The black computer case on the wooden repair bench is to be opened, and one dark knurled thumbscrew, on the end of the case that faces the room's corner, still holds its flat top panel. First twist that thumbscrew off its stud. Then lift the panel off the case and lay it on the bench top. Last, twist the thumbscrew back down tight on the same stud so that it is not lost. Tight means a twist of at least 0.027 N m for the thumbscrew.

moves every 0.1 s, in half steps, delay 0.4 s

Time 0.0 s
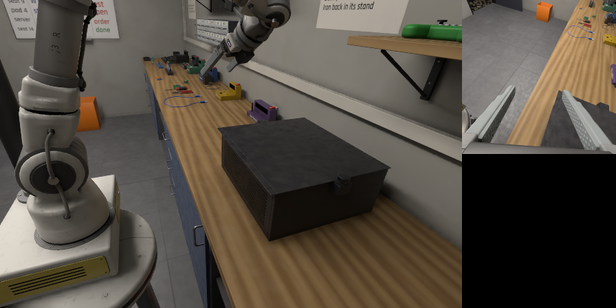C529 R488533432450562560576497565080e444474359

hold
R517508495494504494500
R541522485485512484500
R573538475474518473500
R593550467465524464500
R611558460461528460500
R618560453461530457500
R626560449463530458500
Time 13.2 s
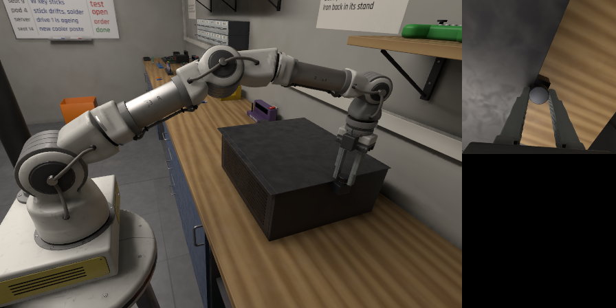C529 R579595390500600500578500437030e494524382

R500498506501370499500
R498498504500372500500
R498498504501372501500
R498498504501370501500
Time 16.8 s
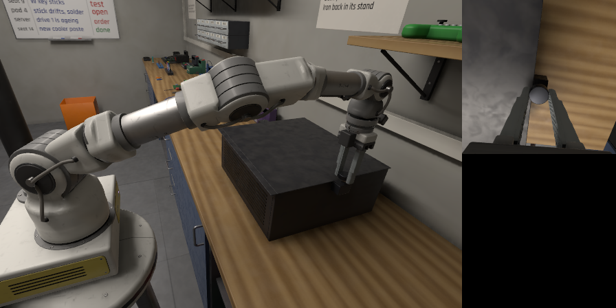C529 R579594391500600500540500408030e503526352

R486476433500572500500
R476502409500584500500
R467534402500590500500
R459556414500588500500e472460433
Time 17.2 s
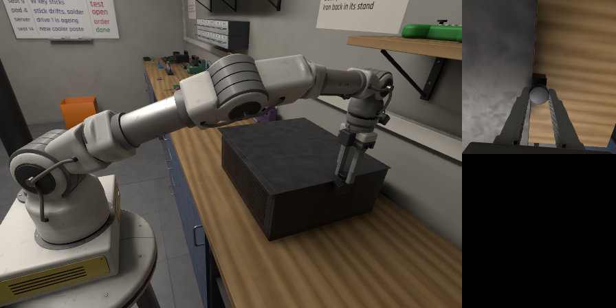C529 R578591388500600500526500403030e502523350

R458572435501580501500
R459576448501574501500
R458576457500568500500
R461574460500562500500
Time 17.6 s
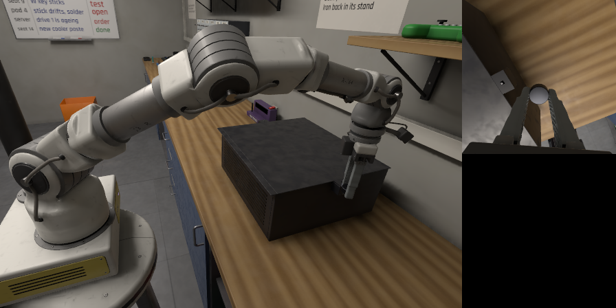C529 R572596370500600500467500406030e496513336

R470572468500554500500
R478570474500546500500
R485568484499536501500
R490564490500530500500
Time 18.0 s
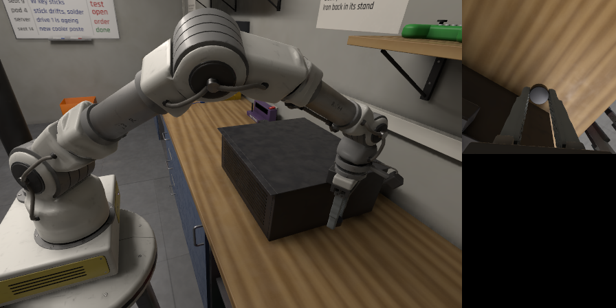C529 R565610362500600500431500428030e494510332

R496560496500524500500
R497556497500520500500
R500548500500516500500
R500544500500514500500
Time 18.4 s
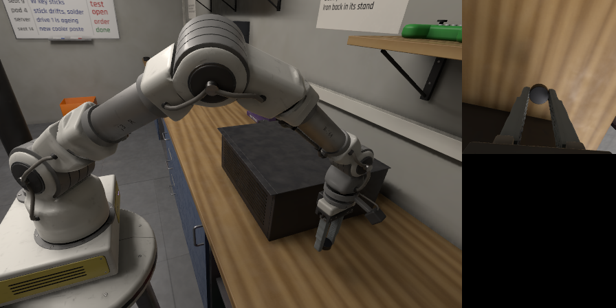C529 R560625357500600500411500454030e495513331

R500538500499512499500
R500532500499510499500
R500524500500508500500
R500520500500506500522
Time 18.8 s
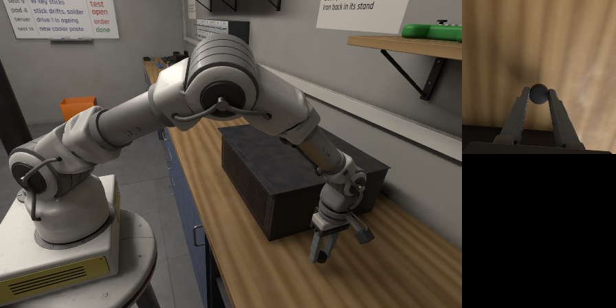C529 R560635357500600500406500465030e499518333

R501512501
hold
hold
hold
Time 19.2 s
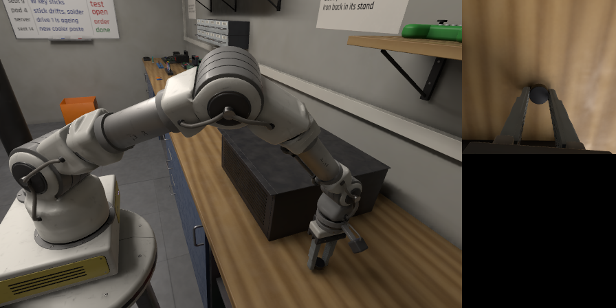C529 R560641356500600500404500471036e500521334

hold
R494468500501512501503
R486436500501528507500
R459420501500546520500
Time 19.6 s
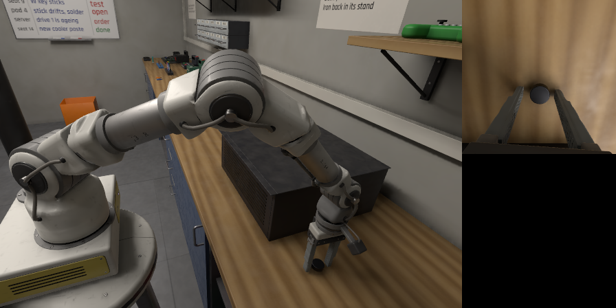C529 R560642357500600500404500471052e501521334

R429430504498558535500
R412434507499566545500
R411436508502570548500
R414438508500570550500
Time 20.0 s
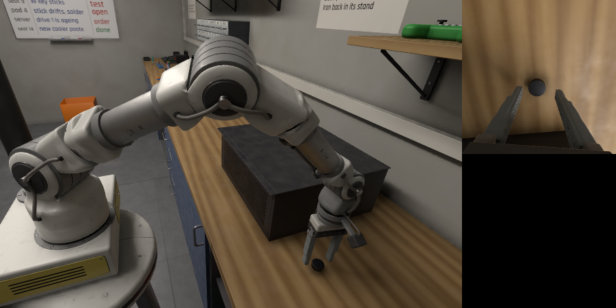C529 R558633357497600500401497483055e498517334

R412436509500570550500
R413436511500570550500
R415434512502572548500
R422438517506568547500
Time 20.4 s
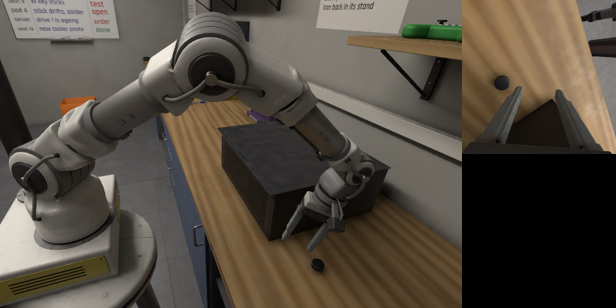C529 R542620358470595508409469528055e494510334

R427444525513566543496
R445458536525560532500
R462470544535556519492
R481482552541550508500
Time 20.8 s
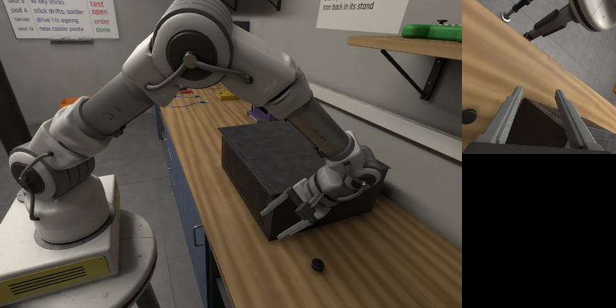C529 R523606361449580532452442566055e488504329

R492492555544546500496
R499496554547542494500e480520427
R500496552548542493496e483532419
R500496550548542493500
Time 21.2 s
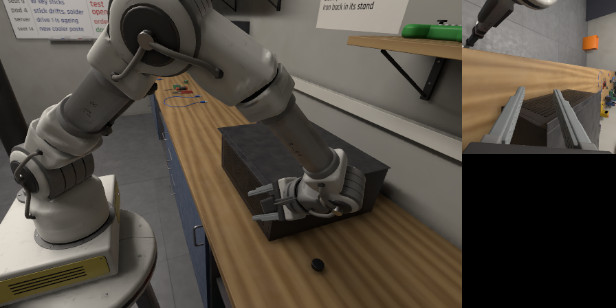C529 R515599370457561566488423563047e482500319

R502496548544542494497
R502496542541540494500
R501494538537536492497
R501496533533530494500
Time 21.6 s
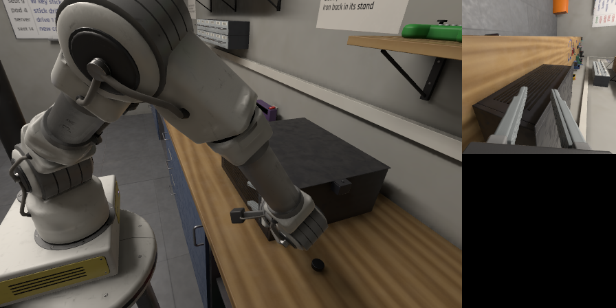C529 R514598380482537591499407538039e479506305

R501496527527524496500
R501498521521520496500
R498498516517516498500
R498500510510510499500
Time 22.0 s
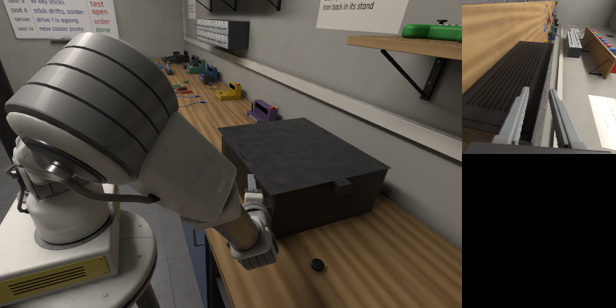C529 R515597388504515599501401515033e478515293

hold
hold
hold
R504500510500500500494
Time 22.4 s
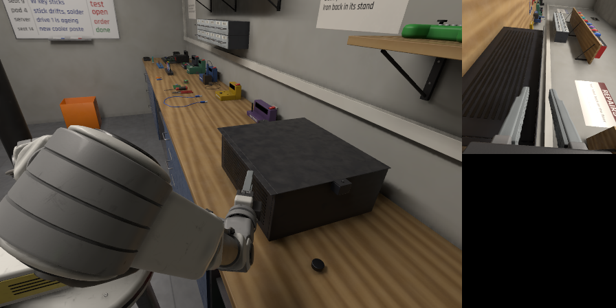C529 R515597392518500598500400500033e477530283

R509500521500500500488
R513500531
R513500531500500500497
R512500527
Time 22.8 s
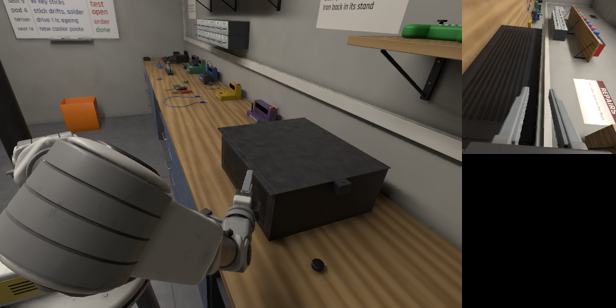C529 R515597392518500598500400500032e477530283

R511500523500500500482
R507500513
hold
hold
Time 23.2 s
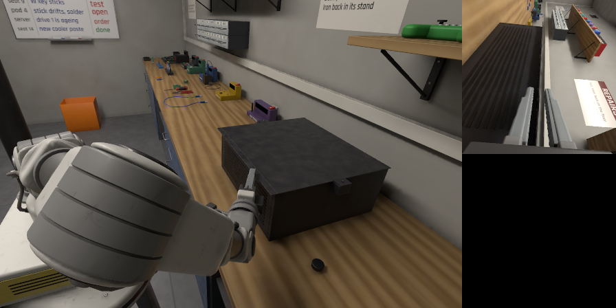C529 R518597398518500598500400500018e481532286

hold
hold
R501488501
R501478501
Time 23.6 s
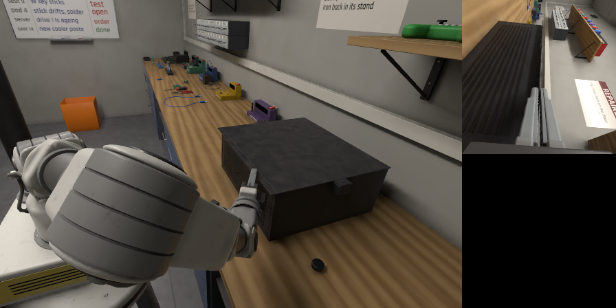C529 R518597400518500598500400500003e482533287

R500466503
R497466500
R486474494
R472484488504498496500
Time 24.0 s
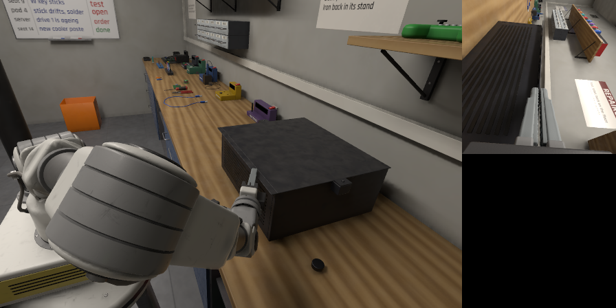C529 R518595400518501598501400500003e482531287

R452492482
R441500479504496496500
R440512478506494494500
R452522482
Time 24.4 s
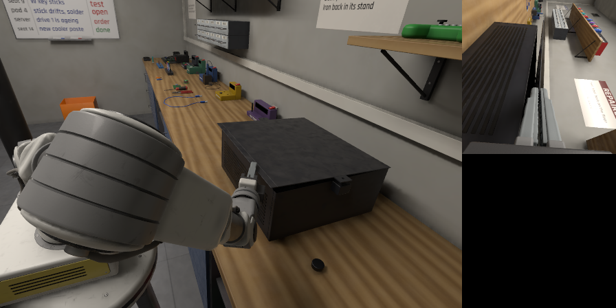C529 R516591399519501598502400501003e478525286

R472528491504496496500
R487526495500500500512
R497518500
R500508500
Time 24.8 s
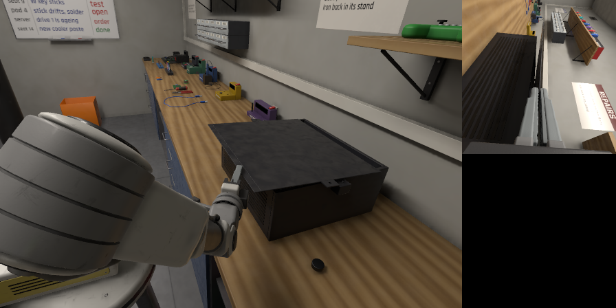C529 R506592395517500598500400500003e475525283

hold
hold
hold
R514500483500508500500
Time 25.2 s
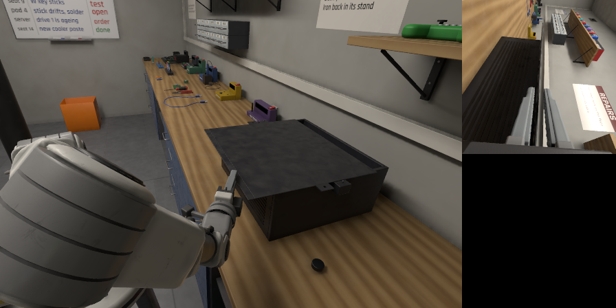C529 R504597394517500598500400500015e475530281

R529500467500518500500
R539500454500524500500
R543500456500526500500
R547500477500524500500
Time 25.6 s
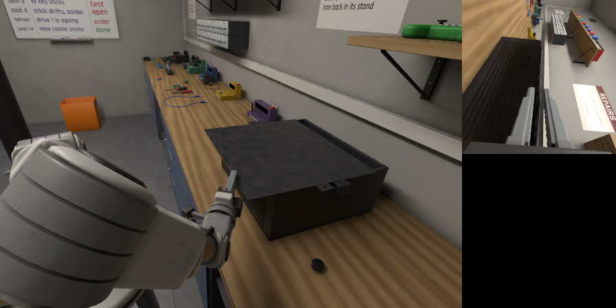C529 R505597394519500598500400500015e475530280

R545500501500520500500
R538500522500512500500
R526500530500508500500
R518500530
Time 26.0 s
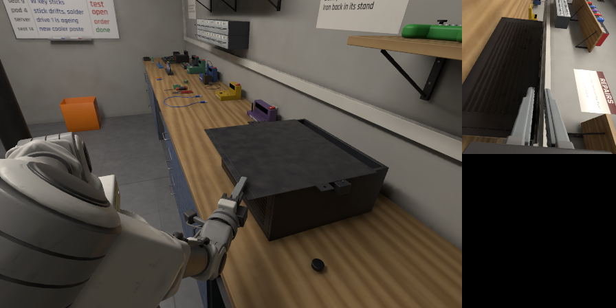C529 R513597386535500594500400500015e469531276

R515500524500504500485
R510500513500502500500
hold
hold
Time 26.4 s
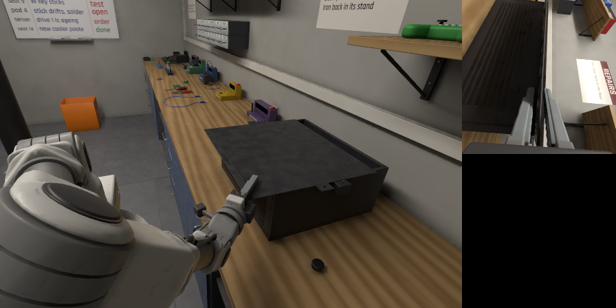C529 R519597391541500591500400500015e473536277

hold
hold
R500488500e493494496
R500476500
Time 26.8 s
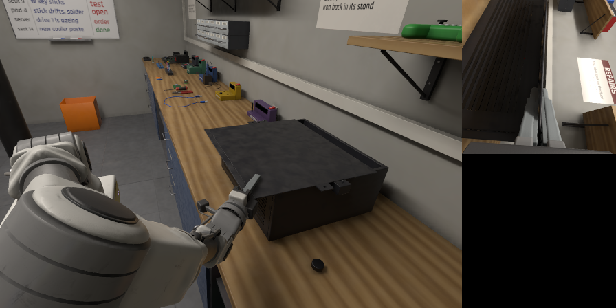C529 R520597393541500591500400500003e474536277

R500460500
R499454501
R500454500
R500460500
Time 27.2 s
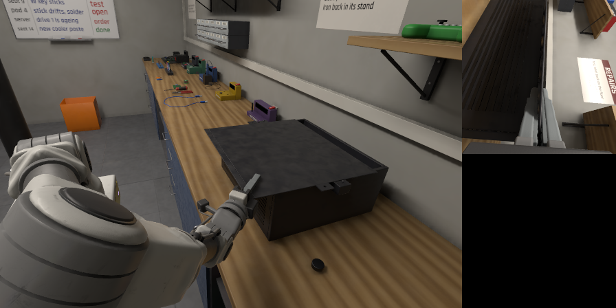C529 R520596392541501591501400500003e474536277

R500472500
hold
hold
R500492503516500493500
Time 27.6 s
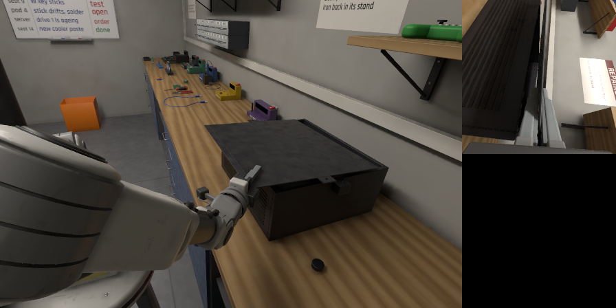C529 R520589392542506591503400505003e470526279

R499492501517500492500
R500492500517500492500
R500492500516500493500
hold
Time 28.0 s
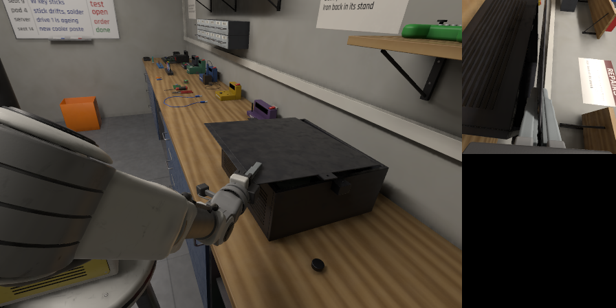C529 R520587393542505591502400505003e469524279

hold
R491492528513498493500
R483494558
R471494591
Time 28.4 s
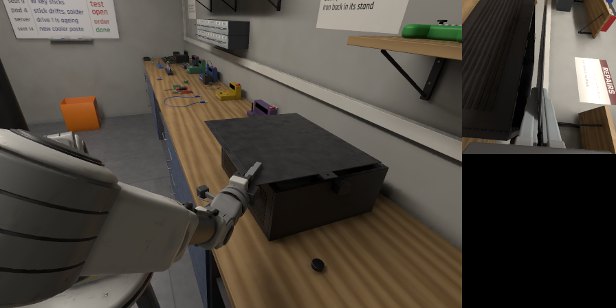C529 R520587393542501591501400501003e470526278

R464492607
R455490618514492495500
R451490619514490495500
R447490618
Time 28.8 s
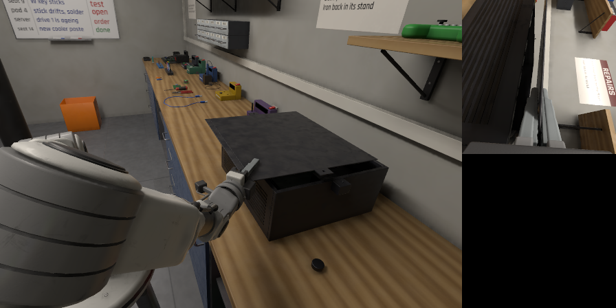C529 R518588402544501590500400501003e477530282

R442490616
R440488613
R435488612e554526626
R433488609e544530624
